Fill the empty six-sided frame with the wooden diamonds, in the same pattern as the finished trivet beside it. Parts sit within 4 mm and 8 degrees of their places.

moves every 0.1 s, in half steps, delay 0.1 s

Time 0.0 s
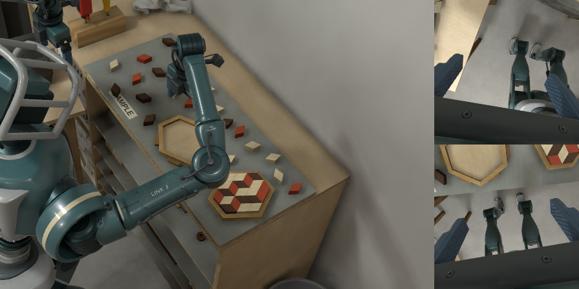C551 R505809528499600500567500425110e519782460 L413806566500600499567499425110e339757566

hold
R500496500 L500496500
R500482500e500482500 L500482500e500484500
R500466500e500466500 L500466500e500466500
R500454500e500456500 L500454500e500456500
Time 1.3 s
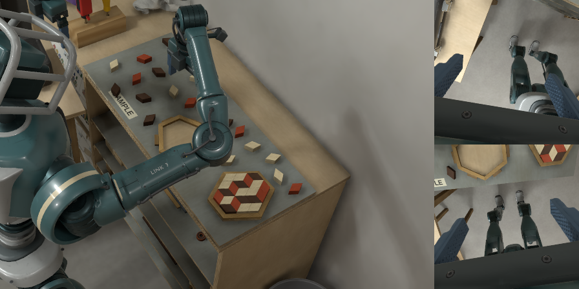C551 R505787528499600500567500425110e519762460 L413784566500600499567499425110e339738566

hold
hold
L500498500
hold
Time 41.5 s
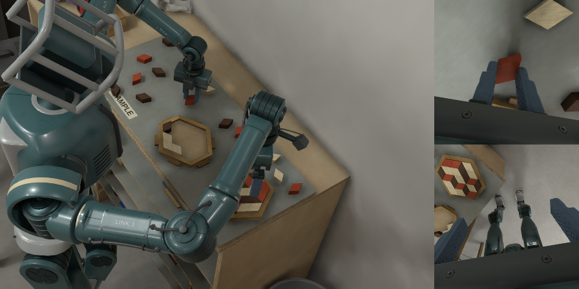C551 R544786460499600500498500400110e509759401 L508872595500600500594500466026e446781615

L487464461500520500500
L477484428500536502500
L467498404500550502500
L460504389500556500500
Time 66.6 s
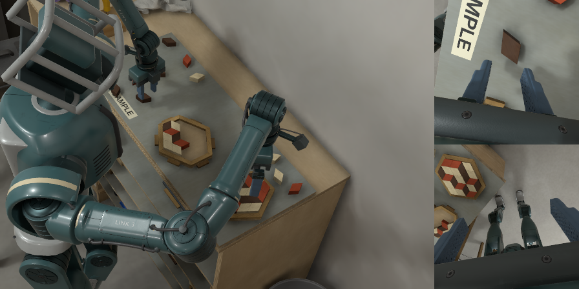C551 R544786460499600500498500400110e509759401 L472868594500600500569500572040e433750610

L495502507
L498500502
hold
hold
hold
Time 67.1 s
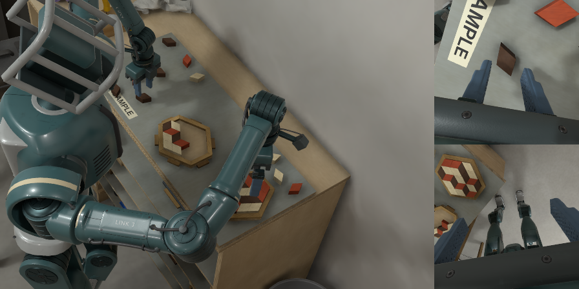C551 R544786460499600500498500400110e509759401 L470869597500600500564500577040e432749609

L500518500
L500534500
L500534500
L500524500
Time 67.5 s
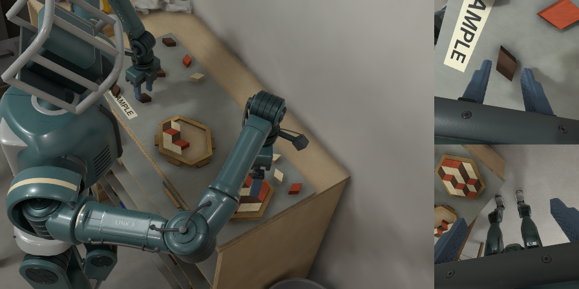C551 R544786460499600500498500400110e509759401 L470873597500600500564500577040e434752611

L500514500
L500506498500500500481
hold
L500500500
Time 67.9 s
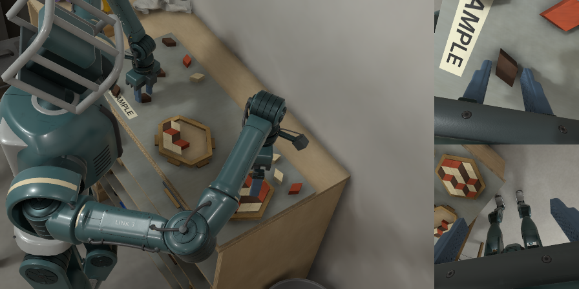C551 R544786460499600500498500400110e509759401 L470876597500600500564500577035e435755612

hold
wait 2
L500498500500500500495
L500486500
L500470500
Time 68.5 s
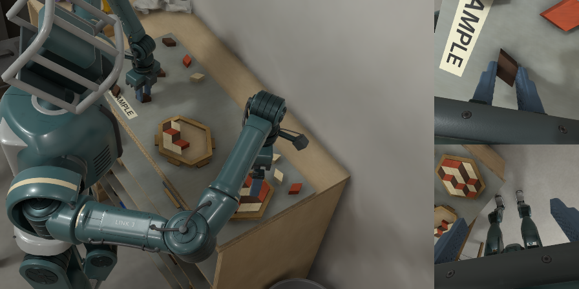C551 R544786460499600500498500400110e509759401 L470876597500600500564500577026e435755612

L501458496500502500500
L505454493500506500500
L517468475500524502500
L531484455500544502500
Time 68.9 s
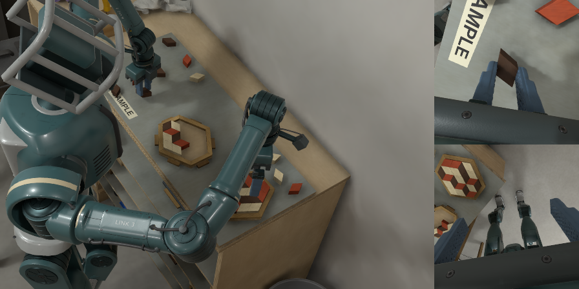C551 R544786460499600500498500400110e509759401 L470868596500600500566500575026e432748609

L542496441500560502500
L549500432500568500500
L551500426500570500500
L551500426500570500500
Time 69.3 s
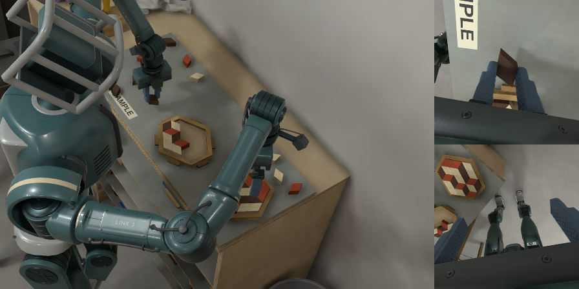C551 R544786460499600500498500400110e509759401 L479866584500600500591500542026e436754612

L551502426500572500500
L550502428500572500500
L550500428500570502500
L553500426500572502500
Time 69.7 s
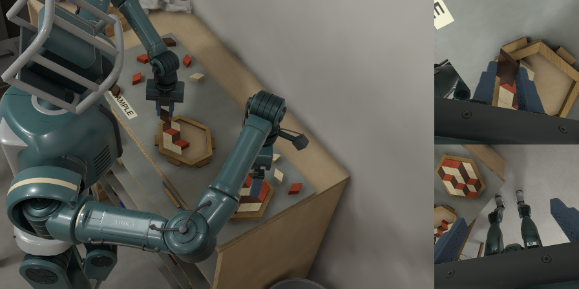C551 R544786460500600500498500400110e509759401 L489866568500600500599500489026e443774615

L553504426500572500500e555618478
L550504430500570500500
L547506432500566500500
L539506442500556500500
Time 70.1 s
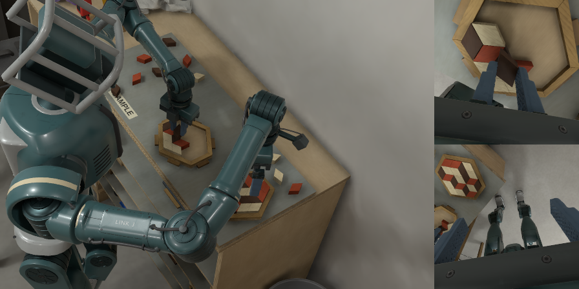C551 R544786460500600500498500400110e509759401 L501866552500600500579500439026e454799611

L526506460500540500500
L514504480500520500500
L505502493500508500500
hold
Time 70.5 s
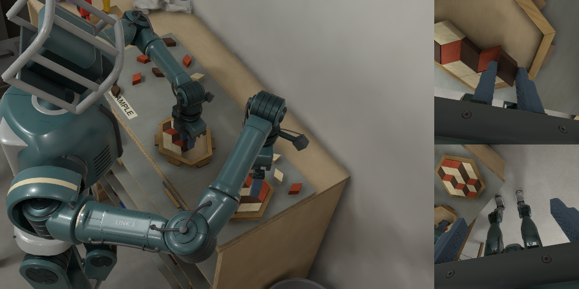C551 R544786460499600500498500400110e509759401 L507867543500600500557500418026e463809605

hold
hold
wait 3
L500504498
L500510498
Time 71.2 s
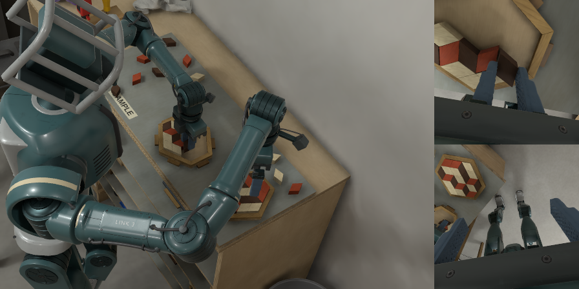C551 R544786460499600500498500400110e509759401 L507867543500600500557500418026e463809605

L500522498
L498530500
L492522500
L488510500
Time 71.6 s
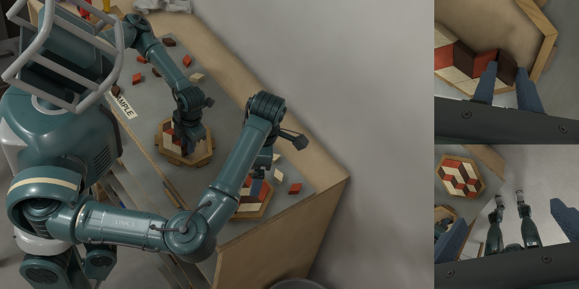C551 R544786460499600500498500400110e509759401 L507872543500600500557500418026e463811604

L490502500
hold
hold
L498500500500502502514
L500500500500502502508
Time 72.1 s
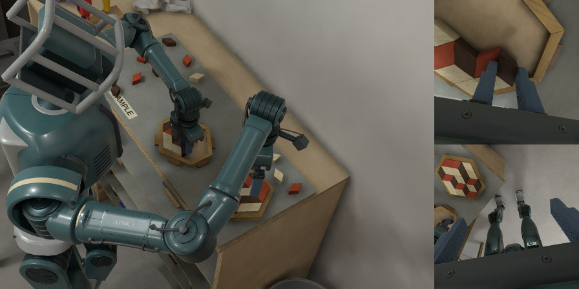C551 R544786460499600500498500400110e509759401 L505873543500600500557500418026e462810604

L500500500500500500500
hold
L500496500
L500490500
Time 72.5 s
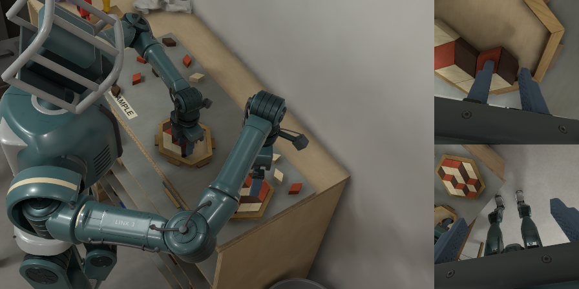C551 R544786460499600500498500400110e509759401 L505873543500600500556500417034e462810604

L500482500
L499476504
L499478526500496500500
L500486565500490500500
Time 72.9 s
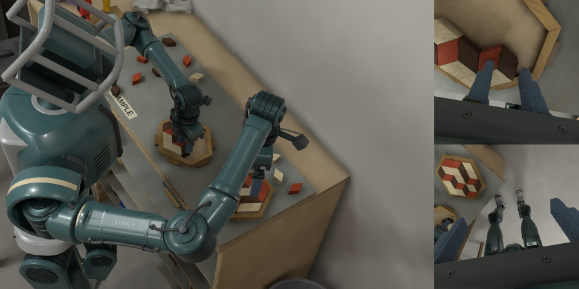C551 R544786460499600500498500400110e509759401 L505869543500600500556500417034e462809605

L498494599500484500503
L496498621500482500500
L497498634500480500503
L499496636500480500500
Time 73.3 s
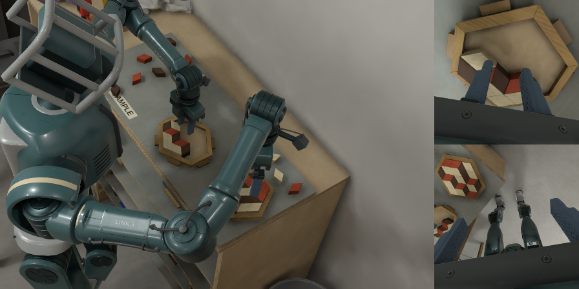C551 R544786460499600500498500400110e509759401 L505867562500600500564500423037e452793613

L499496636500480500500
L497498634500480500500
L495500635500478500500
L495498633500478498500
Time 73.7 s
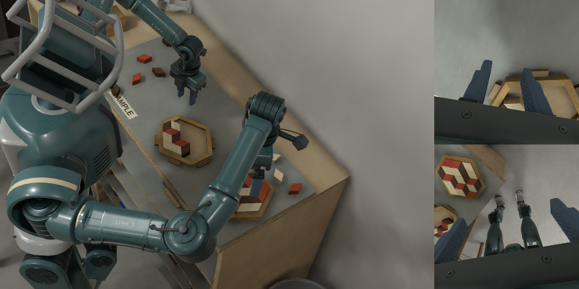C551 R544786460499600500498500400110e509759401 L505867592499600500575500434039e443775615

L497500636500480498500
L497502636500480500500
L496504629500480500500
L496506617500482500500
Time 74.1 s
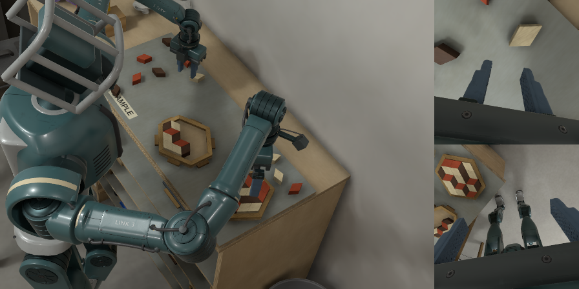C551 R544786460499600500498500400110e508759401 L504868622500600499585500447039e442770615

L497508591502486500500
L498506555502492500500
L500504522
L500502508
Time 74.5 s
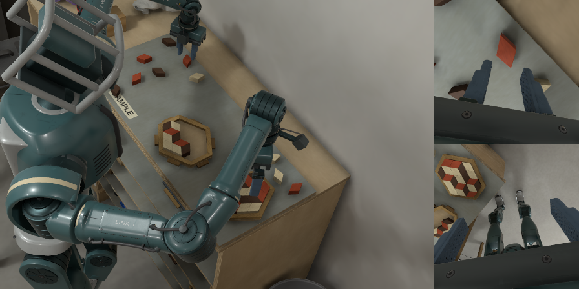C551 R544786460499600500498500400110e509759401 L503869641500600499590500456039e444776615

hold
L500500500500498500500
hold
L500500500
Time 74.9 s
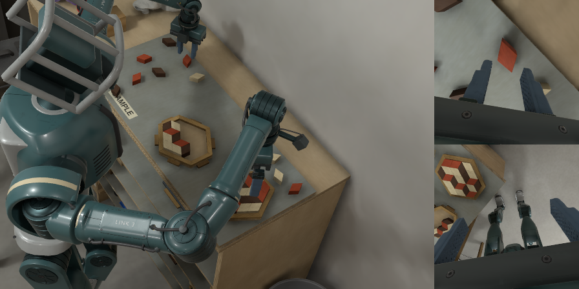C551 R544786460499600500498500400110e509759401 L503869642500600499590500457039e444777615

hold
hold
L500522502500504500500
L499544504502508500500
L499544504
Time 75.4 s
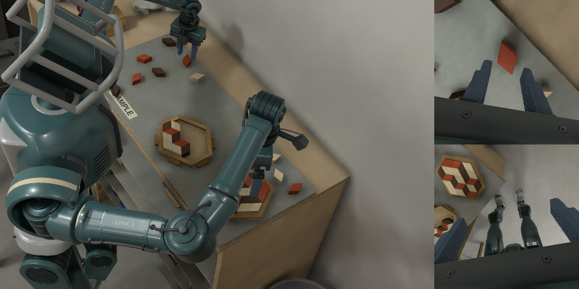C551 R544786460500600500498500400110e509759401 L503873643500600500589500455039e444778615

L500528502
L500514500
L500504500500500498482
hold
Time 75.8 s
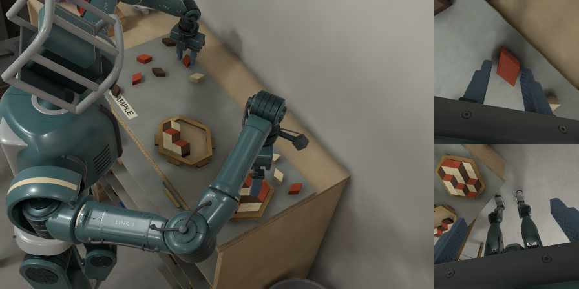C551 R544786460499600500498500400110e509759401 L503878643500600500589500454039e446782615

L500500500
hold
L500498500
L500484500500500500495
L500466500
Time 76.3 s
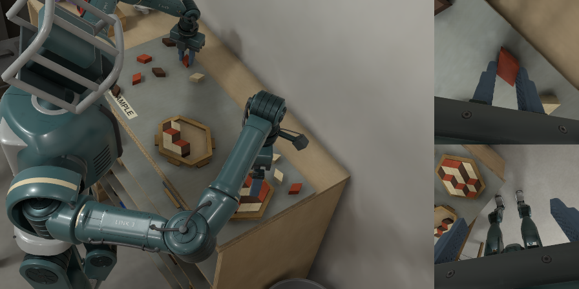C551 R544786460499600500498500400110e509759401 L503878643500600500589500454026e446782615

L500450498500498500500
L503446486498494500500
L504460456498482500500
L506482424500468502500
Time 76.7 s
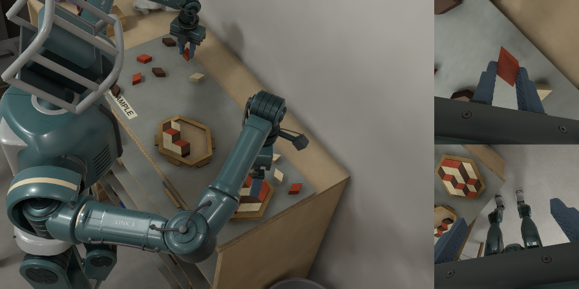C551 R544786460499600500498500400110e509759401 L503869642500600500590500456026e443775615

L507496396500456502500
L510500380500448500500
L510502374500446500500
L510502374498444500500
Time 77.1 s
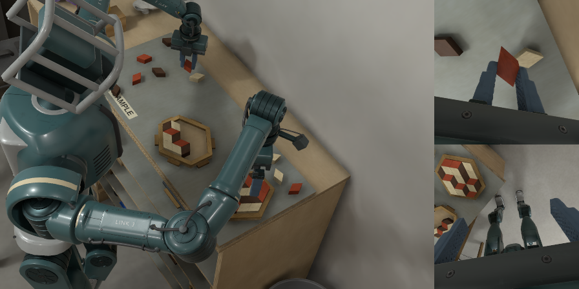C551 R544786460499600500498500400110e509759401 L505866621500600500599500485026e442770615

L509502376498444500500
L509502376500444500500
L511502376500444500500
L512502372498444500500
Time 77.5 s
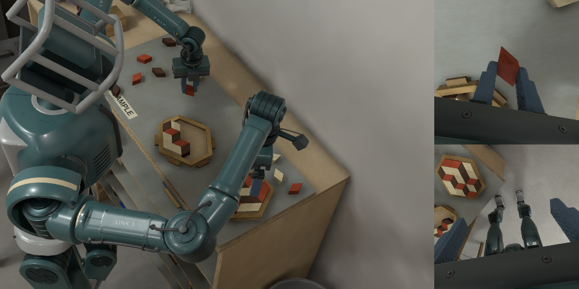C551 R544786460499600500498500400110e509759401 L507866594500600500597500525026e444775615

L510502374498444500500e541584487
L509502376500444500500
L511502374500444498500
L510506374500446500500
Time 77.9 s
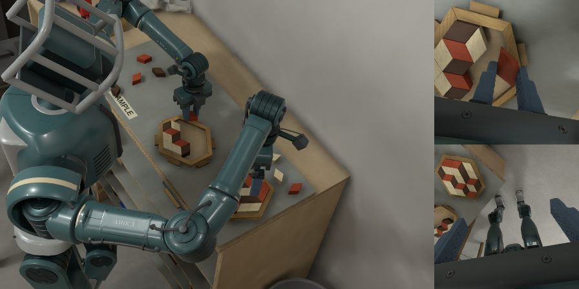C551 R544786460500600500498500400110e509759401 L509866566500600500579500562026e452793613

L508508383500450500500
L507508398500456500500
L507506432500470500500
L502504466500484500500
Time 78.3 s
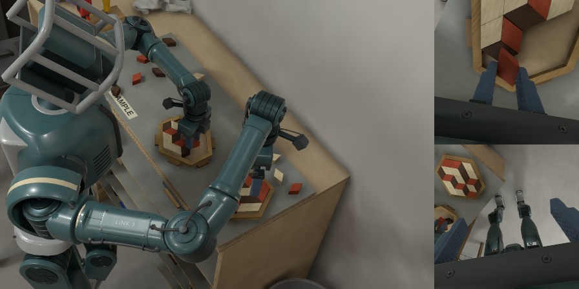C551 R544786460499600500498500400110e509759401 L511867541500600500551500586026e465814602

L500502488
L499502496498498500500
L500500498500498500500
L500500500
